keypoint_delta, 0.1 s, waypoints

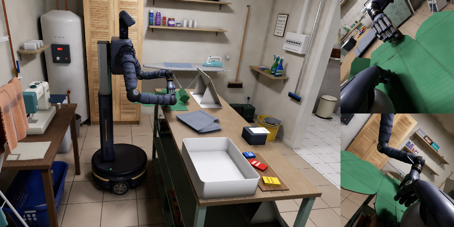R 11 741 1929, -9 82 57, -14 -58 81, 41, tips 15 21 123, 21 77 125, 4 77 125, -12 77 122, -28 79 109. L 41 755 2149, 3 100 -3, -21 3 98, 96, tips 15 15 121, 21 -106 124, 4 -107 124, -13 -107 122, -28 -104 102. Base. Camera 769, 3 40 92, 100 -7 0

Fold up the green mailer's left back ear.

R501494510501505494501497505t500494501i500500500m500500500r500500500l500500500 L502521504496501492496500502t500493502m499506503 B500500500
